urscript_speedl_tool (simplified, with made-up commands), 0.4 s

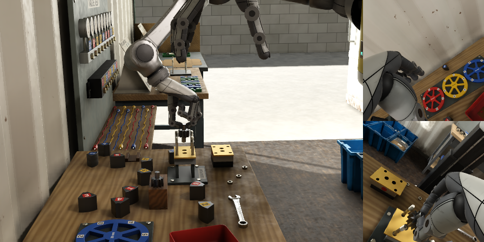R 0 358 1304, 0 100 0, 100 0 -3, 0, tips 18 40 122, 19 62 124, 7 49 68, -11 47 60. L 60 83 730, 0 100 0, 100 0 2, 104, tips 9 10 133, 25 -112 135, 6 -113 135, -11 -113 131. Base. Camera 1349, 0 25 97, 100 2 0

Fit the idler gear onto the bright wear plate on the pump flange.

right: speedl(in_tool([-0.001, 0.001, 0.026, 0.00, 0.00, 0.00]), a=5)
right: rq_move(255)
right: set_thumb([0.000, 0.000, 0.000])
right: set_index([0.000, 0.000, 0.000])
right: set_middle([0.000, 0.000, 0.000])
right: set_ring([0.000, 0.000, 0.000])
left: speedl(in_tool([-0.002, 0.001, 0.000, 0.00, 0.00, 0.00]), a=5)
left: rq_move(0)
left: set_thumb([0.000, 0.000, 0.000])
left: set_index([0.000, 0.000, 0.000])
left: set_middle([0.000, 0.000, 0.000])
left: set_ring([0.000, 0.000, 0.000])
set_base([0.000, 0.000, 0.000])
